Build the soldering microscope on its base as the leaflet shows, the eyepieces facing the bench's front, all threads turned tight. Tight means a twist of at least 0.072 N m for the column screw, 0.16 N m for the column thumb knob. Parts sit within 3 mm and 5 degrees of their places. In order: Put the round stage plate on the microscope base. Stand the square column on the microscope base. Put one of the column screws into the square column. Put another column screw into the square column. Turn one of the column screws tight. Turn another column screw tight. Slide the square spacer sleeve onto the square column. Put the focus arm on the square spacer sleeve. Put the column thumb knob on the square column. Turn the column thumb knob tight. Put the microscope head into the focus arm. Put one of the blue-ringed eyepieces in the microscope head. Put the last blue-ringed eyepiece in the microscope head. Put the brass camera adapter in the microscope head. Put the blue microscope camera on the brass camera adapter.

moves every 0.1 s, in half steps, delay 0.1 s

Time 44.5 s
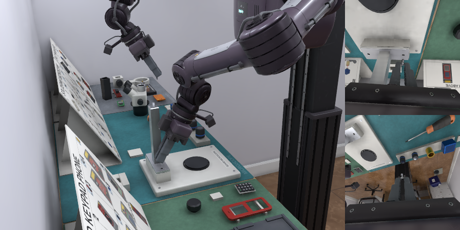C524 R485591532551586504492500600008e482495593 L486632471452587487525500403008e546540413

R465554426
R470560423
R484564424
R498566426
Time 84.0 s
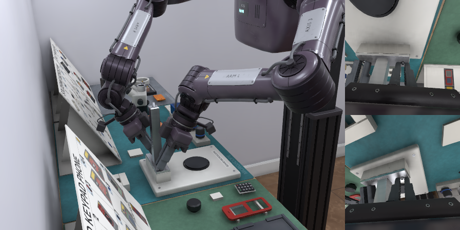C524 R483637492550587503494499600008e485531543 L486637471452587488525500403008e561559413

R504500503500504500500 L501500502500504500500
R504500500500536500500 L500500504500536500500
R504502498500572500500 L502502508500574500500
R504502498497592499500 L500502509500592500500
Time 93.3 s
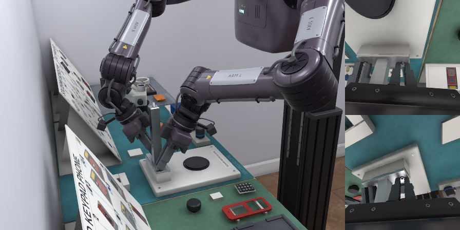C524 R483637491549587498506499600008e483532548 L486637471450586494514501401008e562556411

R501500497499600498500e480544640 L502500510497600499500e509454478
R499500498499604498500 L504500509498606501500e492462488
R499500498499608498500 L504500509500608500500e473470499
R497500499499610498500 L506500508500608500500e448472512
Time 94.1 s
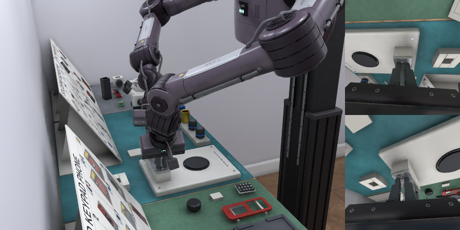C524 R480637489490587451598501481008e485554595 L488637473501586551400501501008e544537413

R496500506499602498500 L510502502498602501500
R499500507499598498500 L509500500498598501500
R499500507497590499500 L506500499499590503500
R503500505498556501500 L504500500499556503500
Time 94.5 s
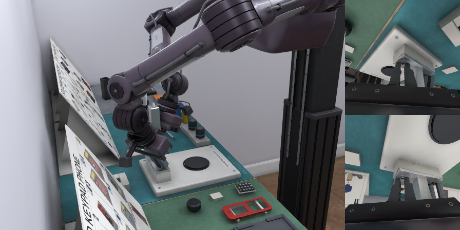C524 R479637490459587472556500417008e492568585 L489637472536586536429501570008e523531436

R504500505500520500500 L503500501499520503500
hold
hold
hold
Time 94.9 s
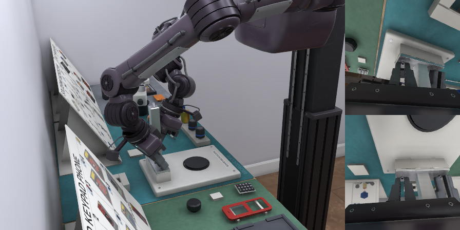C524 R479637491454587479541500409008e494571583 L489637472541586529442500581008e522530439

hold
R504500503500500500510 L502500504500500500510
R504500503500500500508 L502500504500500500508
hold
hold
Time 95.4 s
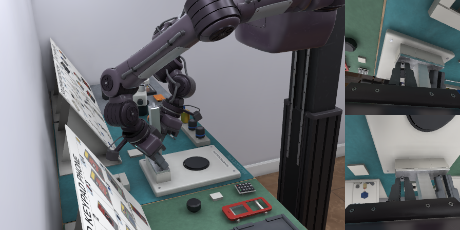C524 R479637491454586479541500409008e494571583 L489637472541586529442500581008e522530439

hold
hold
R504498498502480499500 L504498503498482501500
R505498496502444499500e457438536 L502498504500444500500
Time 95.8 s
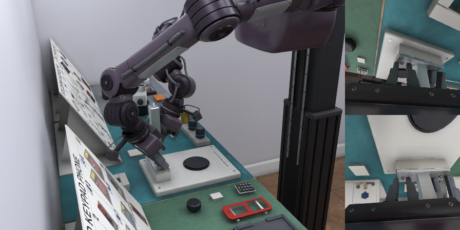C524 R479637491455587478543500410016e494571583 L489637473540586530440500580016e521530439

R505498497500416500500 L499498503500414500500
R507496497499402498500 L498498501500402500500e591532397
R509496496499396498500 L496498502500398500500
R510496498498392501500e479448517 L495498503500394500500
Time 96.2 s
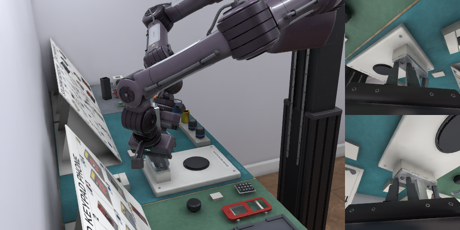C524 R480637490477587457589500454016e486556593 L488637473514587548404501527016e536535420

R509498500498390501500e477450489 L494498501501392502500
R508498503499388498500 L495498498501390502500
R508498503501388497500 L494498496500390500500e568524476
R507498506500390500500 L496500495500390500500
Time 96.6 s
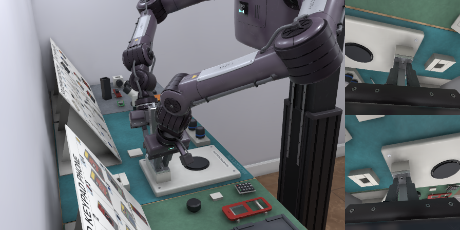C524 R482637490523587456589500546016e479544587 L487637473470587539422500438016e563544405

R507498506500392500500 L496500495501392502500
R508500507500394500500 L498500496501396502500e500534513
R506498508500400500500 L500500496500400500500
R504500509500404500500e538464347 L502500495500404500500
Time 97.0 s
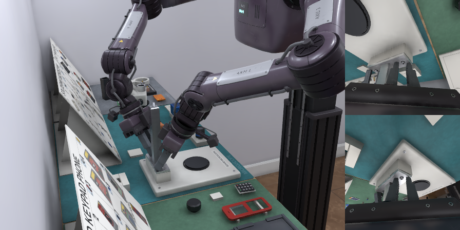C524 R483637491546587482537500593016e478537567 L486637472451587510481501402016e566549406

R503498505500424500484 L503500496498424501484
R504498503500464500500 L502500499498462501500
R502498504500492500500
R501500506
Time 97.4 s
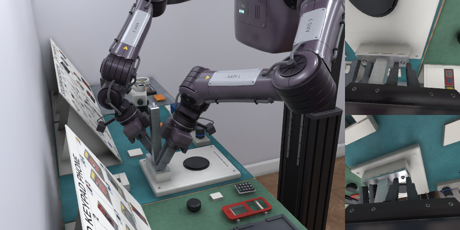C524 R483637491550587503494500600015e485531543 L486637471451586488526501403008e561559413

hold
hold
R505500502500518500500 L502500504500518500500
R504502500500554500500 L501500506499556498500
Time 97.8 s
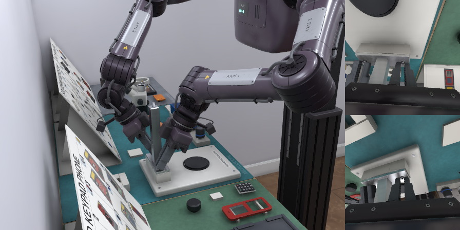C524 R483637491550587502496500600008e485531543 L486637471451586489524501403008e561559413

R505502497500584500500 L502500508499586498500e521442461
R503502496499596498500 L502500510500598500500e518448469
R503500496499602498500 L504500509498602501500e505460482
R500500496499606498500e507546623 L506500508498606501500e484468494
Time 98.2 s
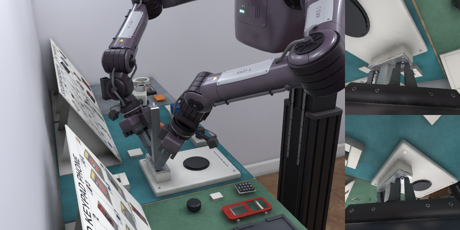C524 R482637490540587472557500582008e478537568 L486637472454586521460501408008e565548406

R498500496498608496500 L506500508498608501500e461472505
R497500499498610496500 L508500507498610501500e436474519
R496500500499610498500 L509500505498610501500e417478535
R496500502499610498500 L511500504498608501500e401474552
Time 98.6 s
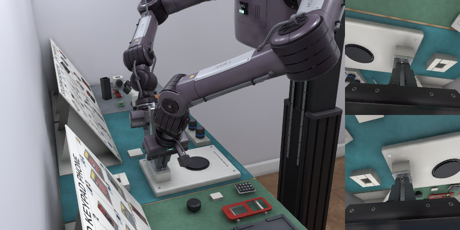C524 R481637490505587451599501513008e481547592 L487637473485586548405501469008e558542407

R495500503499610498500 L510500502499608503500e389466570
R495500504498606496500 L510500502499604503500e386464587
R496500506499600498500 L508500498498600501500e398466606
R498500505499596498500 L507502497498596501500e408472619
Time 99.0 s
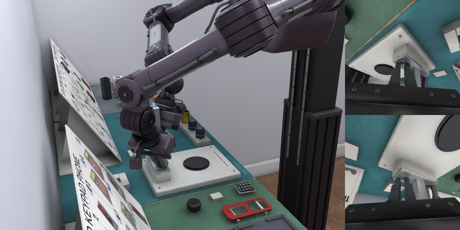C524 R479637490464587465570500429008e487561590 L489637473529586542417501556008e530532427

R498500505497576499500 L505500496499574503500e437484596
R500500504498538501500 L502500499499536503500
R501500502
L500500500501502502500
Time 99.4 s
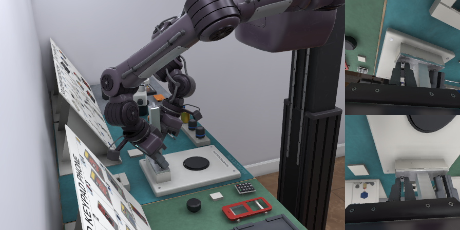C524 R479637491455587479541500409007e493570583 L490637473542586529441501581007e522530439

hold
hold
R501500502500500500513 L498500501499498503513
hold
hold
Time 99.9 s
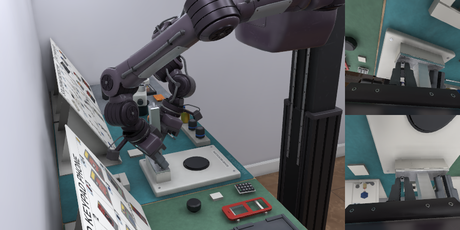C524 R479637491455587479542500409007e493570583 L490637472542586529441501581007e521530440

L498500501501500502500
hold
hold
R505494502500486500500 L504496500500486500500
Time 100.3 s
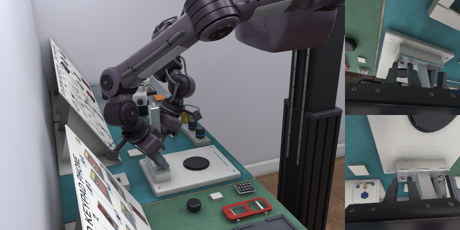C524 R479637491455587479541500409020e493570583 L489637472541586529442500581020e521530440

R509484505500460500500 L503486496500460500500
R508478507500440500500 L500478491498440501500
R509474509500432500500 L497476488500430500500
R511474510500430500500 L497476488501430502500
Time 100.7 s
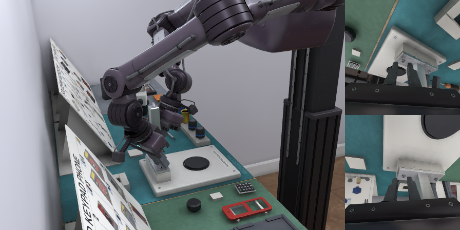C524 R480635492462587468564500423020e489562590 L489635471532587539422501563020e528531428

R511476510500430500500e484450545 L495476489501432502500
R509480509499446498500 L497480493500446500500
R503490505499474498500 L498490496500474500500
R501498502
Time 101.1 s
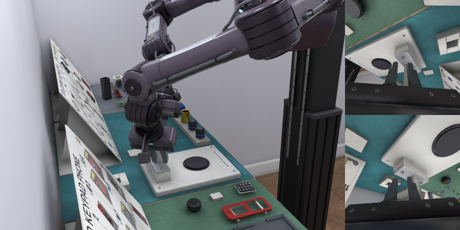C524 R482630494482587454593500463020e485552600 L488630469509587549402500518020e545534412

hold
hold
hold
L505498502
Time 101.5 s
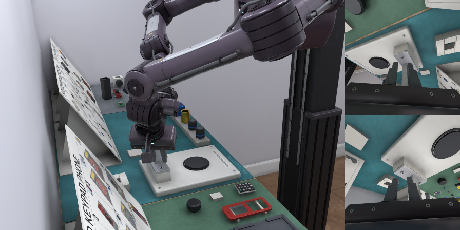C524 R482630494483587453594499465020e485551600 L487630469508587549401500516020e545534412

L505498502
R502500499
hold
hold
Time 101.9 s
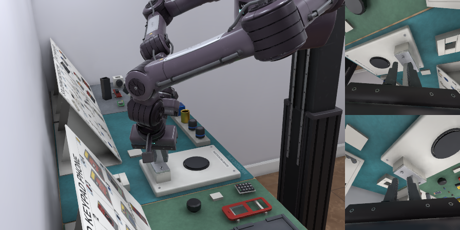C524 R482630494483587453594499465020e485552600 L488630469508587549401500516020e546534412

hold
R505478515501500502500 L502480490
R504460536504498503538 L502458477497500499500
R489462565511492504500 L507440463492500502500e513458485
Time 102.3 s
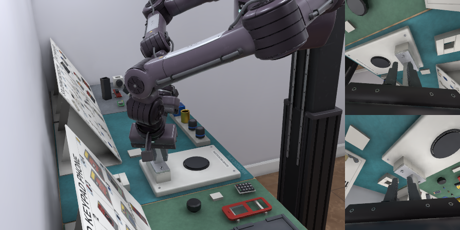C524 R482627496483587454594500465020e485551601 L487627467508587549401500516020e546533411

R476472589520486504500 L515430453484500503500
R466478600522484505500 L518424445478500504500
R461484605523482507500e512456543 L519424442475500503500
R459486606525482506500 L521424441475500503500
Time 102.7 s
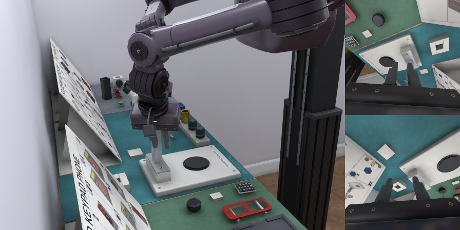C524 R476621515483592465597508476052e487542612 L490611456506593537401500515020e552523406

R461486605525484506500 L521424441475500503500e523442493
R461484605526484508500 L523422441475500503500e521428501
R461484605526482508500 L523422441475500503500e524422504
R461484605525482506500 L523422441475500503500e524426509
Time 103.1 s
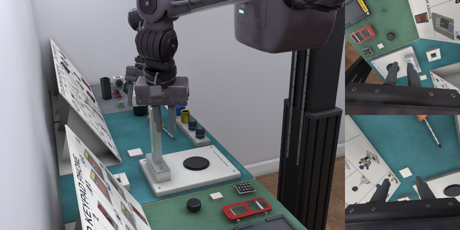C524 R467617538482596480598516491058e491534622 L495594442503598519401500515020e560510404

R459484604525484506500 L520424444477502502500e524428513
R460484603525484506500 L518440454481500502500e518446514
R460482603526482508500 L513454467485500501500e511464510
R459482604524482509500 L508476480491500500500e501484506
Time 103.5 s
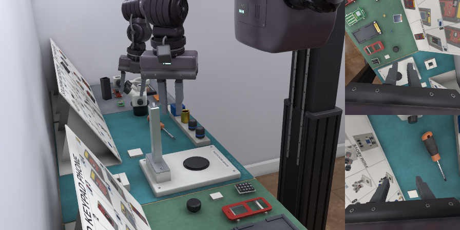C524 R456613564478598498597522511058e499528632 L499578431500600502401500515020e567494406

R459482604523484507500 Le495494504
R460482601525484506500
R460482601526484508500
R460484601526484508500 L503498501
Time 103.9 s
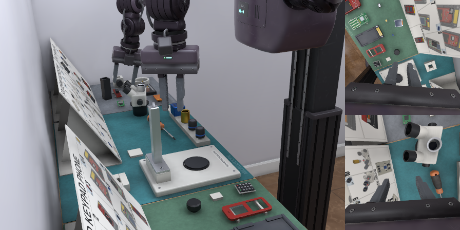C524 R446610587473595512593523527058e505526638 L499578430500600500401500515020e568493406

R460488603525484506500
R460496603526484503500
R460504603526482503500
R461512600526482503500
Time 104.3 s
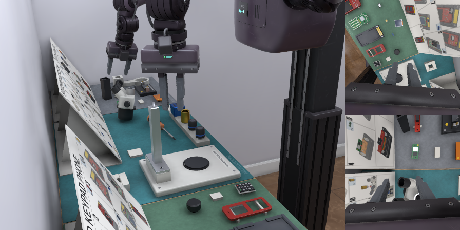C524 R438609608468592525589519541058e509525641 L499577430500600500401500515020e568493406

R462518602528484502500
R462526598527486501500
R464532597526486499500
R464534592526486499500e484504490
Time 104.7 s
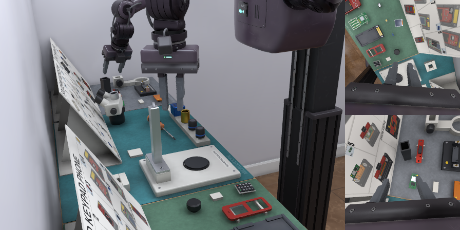C524 R429614630465585539583510555058e512526642 L499578430500600500401500515020e568493406

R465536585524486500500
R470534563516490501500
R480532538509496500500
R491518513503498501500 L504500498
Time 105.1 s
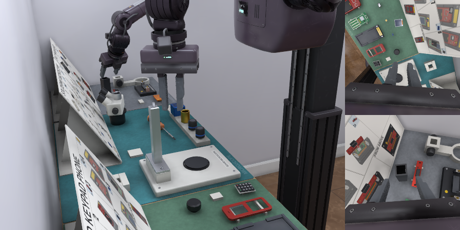C524 R422622648462579548578499562058e509527641 L499578430501600500401500515020e567493406

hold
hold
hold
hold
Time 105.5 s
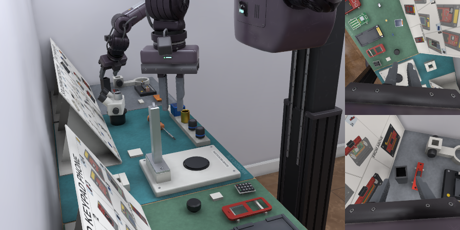C524 R421624649462579548578499563058e508528640 L499578430501600500401500515020e568493406

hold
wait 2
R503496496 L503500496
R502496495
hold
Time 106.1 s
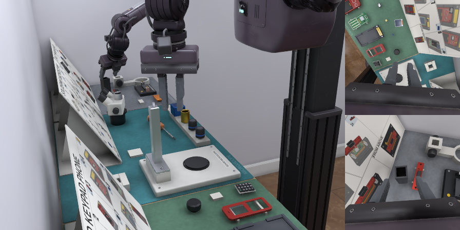C524 R421624648462579548578499563058e508528640 L499578430501600500401500515020e567493406

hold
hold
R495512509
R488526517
